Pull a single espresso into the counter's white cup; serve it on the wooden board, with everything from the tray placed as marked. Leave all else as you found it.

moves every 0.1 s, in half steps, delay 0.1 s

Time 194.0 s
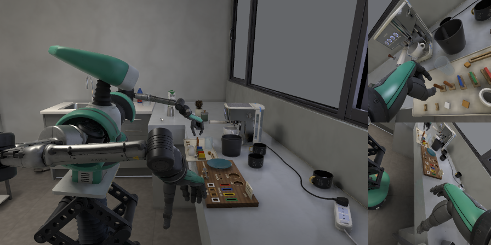C514 R499585378500600500544500590096t515488623i521606624m504606625r487607622l472604602e409542354 L522608609504600502405504468011t515471625i515435625m506457574r490460566l478461560e414548606

L500526500
L500524500
L500522500
L500514500
hold
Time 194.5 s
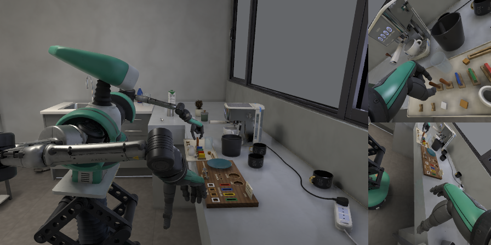C514 R499585378500600500544500590096t515488623i521606624m504606625r487607622l472604602e409542354 L523615610504600502405504468011t515471625i515435625m506457574r490460566l478461560e415549606

hold
hold
Lt500494500i500504500
hold
Lt500494500i500504500
Lt500495500i501505500
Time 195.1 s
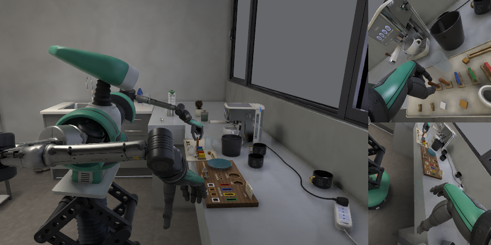C514 R499585378500600500544500590096t515488623i521606624m504606625r487607622l472604602e409542354 L523615610504600502405504468003t515466625i515439625m506457574r490460566l478461560e415549606

Lt500495500
Lt500495500i501505500
Lt500497499i500503499
Lt501493497i501507497m500500497r500499498l501499498
L500490500r500500497
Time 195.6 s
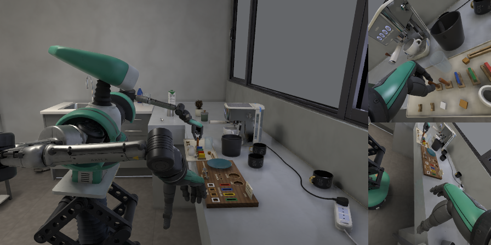C514 R499585378500600500544500590096t515488623i521606624m504606625r487607622l472604602e409542354 L523615610504600502405504468000t515463625i516441625m506456574r490460565l478461559e415549606

L500472500t501491497i501508498m500500497l501499497
L500450500m500500497r500500497
L500432500m500500497r500500497l500500498
L500422497m500500497r500500497l500500498
L500420494
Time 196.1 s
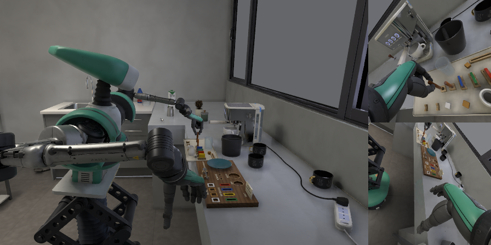C514 R499585378500600500544500590096t515488623i521606624m504606625r487607622l472604602e409542354 L522604610504600502405504468000t515463624i516442626m506456569r490460561l479460556e413547606

L504428475499500501500m500500497r500499497l500499498
L510442448
L517462423
L522486405m500499498r499499499l500499498
L523506394
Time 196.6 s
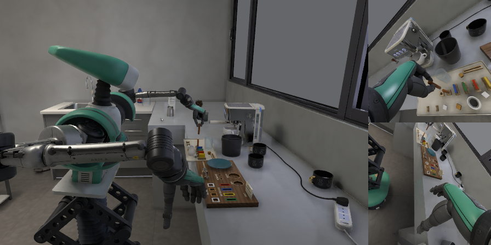C514 R499585378500600500544500590096t515488623i521606624m504606625r487607622l472604602e409542354 L525589598504600501405504468000t515463624i516442626m506456566r490459558l478459553e415550606

L523516391
L523518391e572582487
L523518391
L523516391
L522520389
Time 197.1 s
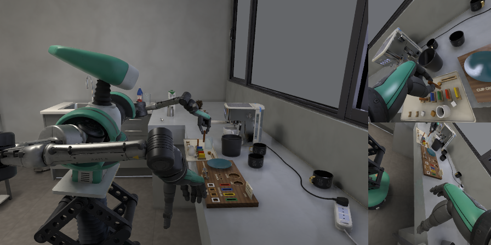C514 R499585378500600500544500590096t515488623i521606624m504606625r487607622l472604602e409541354 L530593570504600501405504468000t515463624i516442626m506455564r490458558l478458552e433570604

L523518391
L523518391
L522518392
L522518392
L522518392e572522436
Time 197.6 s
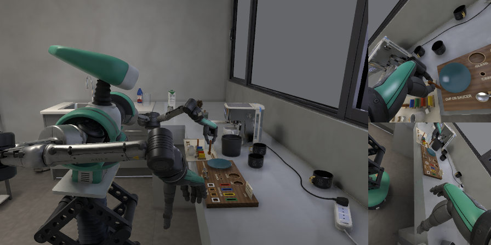C514 R499585378500600500544500590096t515488623i521606624m504606625r487607622l472604602e409541354 L537599539504600501405504468000t515463624i516442626m506455564r490458558l478458552e458586588

L523518391e568516432
L522518392e564516427
L522518392e557514422
L521520398e550510423
L520518405e542506427
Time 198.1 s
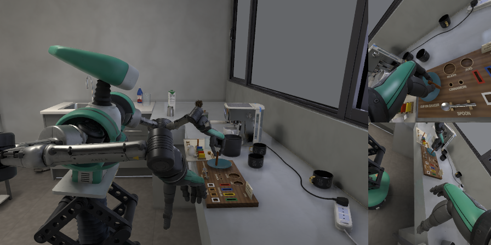C514 R499585378500600500544500590096t515488623i521606624m504606625r487607622l472604602e409541354 L542603514503600501406503467000t515463624i516442626m506455564r490458558l478458552e471589573

L514522423e529506442
L509526449
L506522476
L500514492
hold
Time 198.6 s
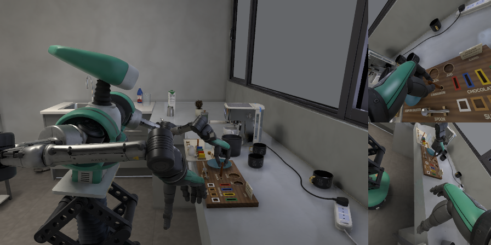C514 R499585378500600500544500590096t515488623i521606624m504606625r487607622l472604602e409541354 L545609499503600501406503467000t515463624i516442626m506455564r490458558l478458552e477591560

hold
hold
L499502501500500497500
L496506501500500492500
L494508500499500490500
L494508500498500491500
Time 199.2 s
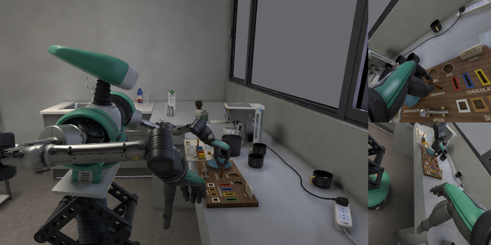C514 R499585378500600500544500590096t515488623i521606624m504606625r487607622l472604602e409541354 L545610499507600501406507467000t515463624i516442626m506455564r490458558l478458552e477591560

L497508500499500496500
L500508500
L500508500
L500510500
L500510500
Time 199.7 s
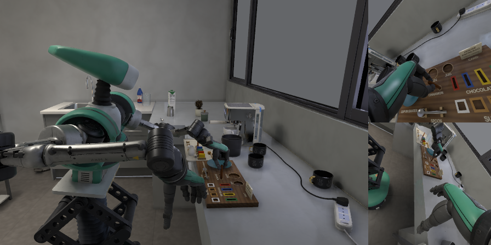C514 R499585378500600500544500590096t515488623i521606624m504606625r487607622l472604602e409541354 L544612499510600500406509467000t515463624i516442626m506455564r490458558l478458552e475593562

L500512500
L499510501
L499510501t500492498i501509497
L500508500
hold
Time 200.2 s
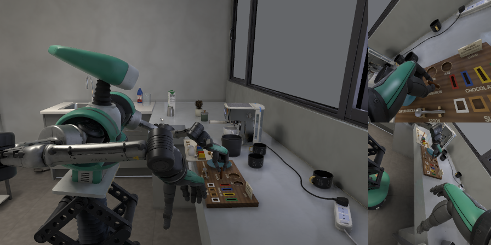C514 R499585378500600500544500590096t515488623i521606624m504606625r487607622l472604602e409541354 L544615499510600501406509467000t515463625i516442626m506455564r490458558l478458552e474594562

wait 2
Lt501496499i501504499
Lt501500500i500501500
Lt500501500i500499500
Lt500502500i500498500
Lt500502500i500498500
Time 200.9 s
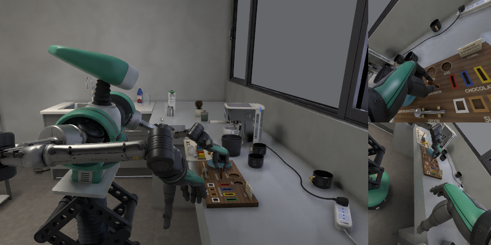C514 R499585378500600500544500590096t515488623i521606624m504606625r487607622l472604602e409541354 L544615499510600501406509467002t515465625i516441626m506455564r490458558l478458552e474594562

Lt500503500i500497500
Lt500506500i499495500m500500502r500500502l500501501
Lm500503504l501502505
Lm500502505r500501506
Lm500500503l500501502
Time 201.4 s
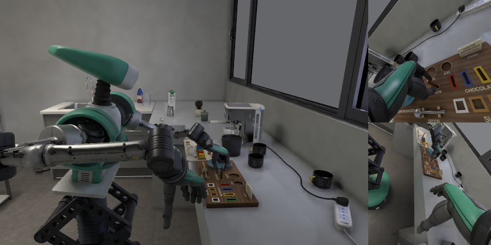C514 R499585378500600500544500590096t515488623i521606624m504606625r487607622l472604602e409541354 L544615499510600501406509467010t515471625i515435626m506457568r490459561l479460556e474594562

Lm500500502r500501505l500500502
Lm500500502r500500502l500500502
L500490500m500500502r500500502
L500472500m500500502l500500502
L496460514500498500500m500500502l501500501
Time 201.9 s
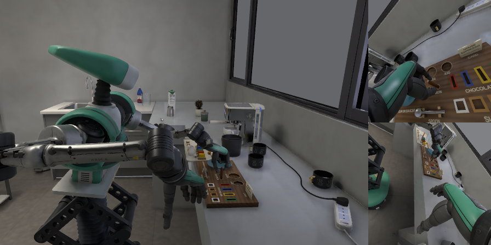C514 R499585378500600500544500590096t515488623i521606624m504606625r487607622l472604602e409541354 L544614499510600501406509467010t515471625i515435626m507457571r490459565l478461558e474594562

L490464543500496500500m500500502
L485476573500494500500m500500502l501500501e477488555
L480486595500494503500m500499502
L477492606500492503500
L475496611500492503500
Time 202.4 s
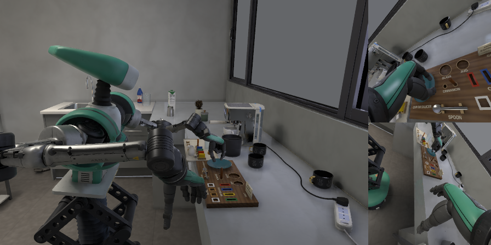C514 R499585378500600500544500590096t515488623i521606624m504606625r487607622l472604602e409541354 L540607518509600501408509463011t515471625i515435626m507457574r490459566l479461560e468591575

L475498611500492503500
L477496609500492503500e434476570
L477496609500492503500e431468567
L477496612501492501500
L475496611501492501500
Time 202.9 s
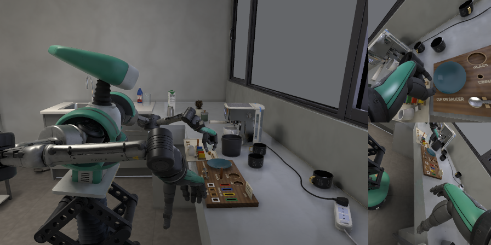C514 R499585378500600500544500590096t515488623i521606624m504606625r487607622l472604602e409541354 L535606544508600501410507457011t515471625i515435626m507456574r490459566l479461560e454587590

L475496611500492503500
L477496609500492503500
L478496611500490503500
L478496611500490503500
L475496611500492503500
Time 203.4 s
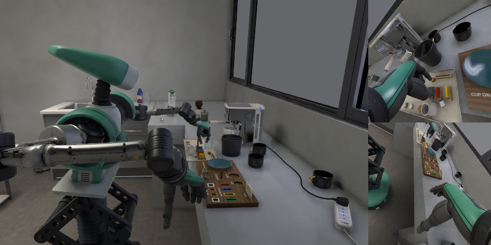C514 R499585378500600500544500590096t515488623i521606624m504606625r487607622l472604602e409541354 L528605575505600502414505450011t515471625i515435626m507456574r490459566l479461560e431571604

L476496608501492501500
L477498604501492501500
L482504588501494501500
L486512566500496500500
L491512541500496500500
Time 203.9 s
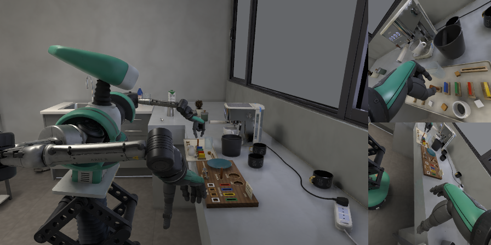C514 R499585378500600500544500590096t515488623i521606624m504606625r487607622l472604602e409541354 L523606599504600502417505445011t515471625i515435626m507456574r490459566l479461560e418554607

L495506518
hold
L500500500
hold
L500506500
L500516500
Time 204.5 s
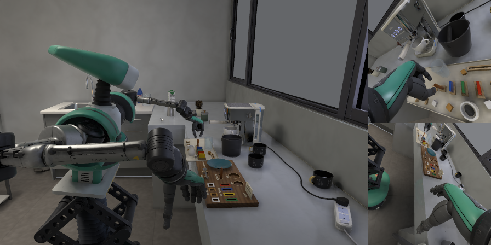C514 R499585378500600500544500590096t515488623i521606624m504606625r487607622l472604602e409541354 L523607601504600502417505444011t515471625i515435626m507456574r490459566l479461560e417553607

L499526499
L501526499
L501524499
L500524500
L499518499
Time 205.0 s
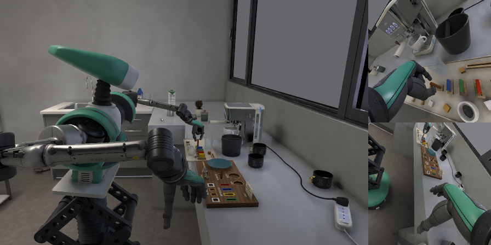C514 R499585378500600500544500590096t515488623i521606624m504606625r487607622l472604602e409541354 L523613601504600503417505444011t515471625i515435626m507456574r490459566l479461560e418554607

L499508499
hold
hold
Lt500495500i500505500
Lt500493500i500507500
Li501507500
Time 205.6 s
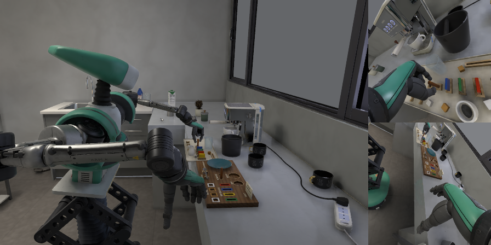C514 R499585378500600500544500590096t515488623i521606624m504606625r487607622l472604602e409541354 L523615601504600502417505444008t515469625i515437626m507456574r490459566l479461560e418555607

Lt500494499i501507499
Lt500494499i501507499
Lt501496499i501505499
Lt501492497i501508497m500500497r500500498l500500498
Lr500500497
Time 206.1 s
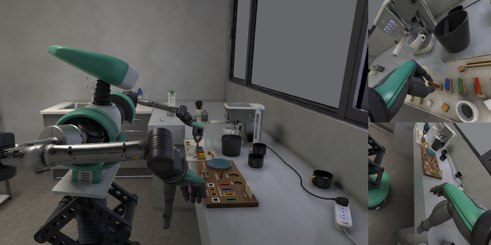C514 R499585378500600500544500590096t515488623i521606624m504606625r487607622l472604602e409541354 L523615601504600503417505444000t515465625i516443626m507456574r490459566l479461560e418555607

L500498500t501490497i501509497m500500497l501500497
L500482500m500500497r500500497
L501462499t501491498m500500497r500500497l501500498
L503444489499500501500m500500497l500500498
L506440471m500500497r500500497l500500498
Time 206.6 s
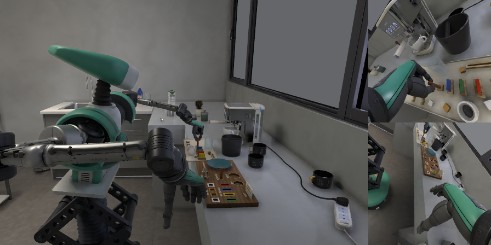C514 R499585378500600500544500590096t515488623i521606624m504606625r487607622l472604602e409541354 L523610601504600503417505444000t515464625i516443626m507456569r490460562l479460556e418554607

L515454441498502504500
L520474415498502507500m500500497r500499498l500499498e557576495
L524490398495500507500e577588485
L527494392497500505500e586584474
L529498391498502504500m500499499r500499499l500499499e590574465
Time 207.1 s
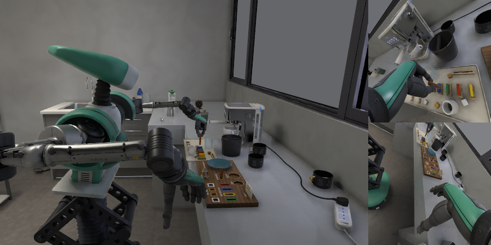C514 R499585378500600500544500590096t515488623i521606624m504606625r487607622l472604602e409541354 L527602582500600500417500444000t515464625i516443626m507456565r490459559l478459553e433571604

L530496390499504501500
L532498391499506501500
L534496391499506499500
L534498391500504497500
L532498391502504496500
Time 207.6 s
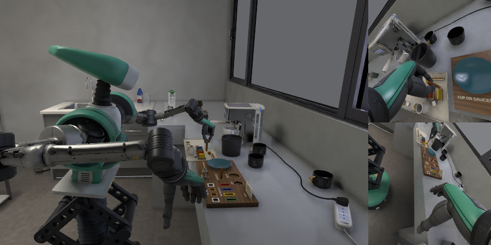C514 R499585378500600500544500590096t515488623i521606624m504606625r487607622l472604602e409541354 L534601556498600499415498447000t515464625i516443626m507455565r490458558l478459552e451582594

L529502391502502496500
L526504391502500496500e566512433
L520508391502498496500e562508428
L518510391502496496500e558506424
L513514397502494496500
